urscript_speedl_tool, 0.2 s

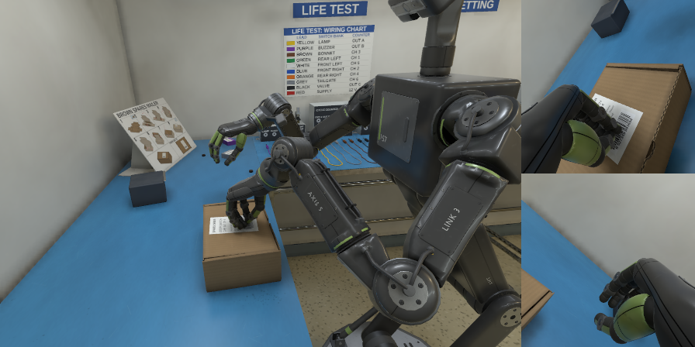R -121 285 819, -40 90 -13, -86 -43 -29, 15, tips 15 32 124, 21 62 125, 4 62 125, -12 62 121, -27 64 109. L -46 373 625, -7 100 3, 88 8 -47, 0, tips 13 -46 119, 24 -52 126, 3 -49 125, -13 -51 121, -27 -53 109. Base. Camera 1365, -2 38 93, 100 4 0

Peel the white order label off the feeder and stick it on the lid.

speedl(in_tool([0.002, 0.001, 0.001, 0.00, 0.00, 0.00]), a=5) # right
rq_move(215) # right
set_thumb([0.000, 0.000, 0.000]) # right
set_index([0.000, 0.000, 0.000]) # right
set_middle([0.000, 0.000, 0.000]) # right
set_ring([0.000, 0.000, 0.000]) # right
set_little([0.000, 0.000, 0.000]) # right
speedl(in_tool([-0.056, -0.070, 0.003, 0.00, 0.00, 0.00]), a=5) # left
rq_move(255) # left
set_thumb([0.000, 0.000, 0.000]) # left
set_index([-0.005, 0.003, -0.001]) # left
set_middle([0.000, 0.000, 0.000]) # left
set_ring([0.000, 0.000, 0.000]) # left
set_little([0.000, 0.000, 0.000]) # left
set_base([0.000, 0.000, 0.00])
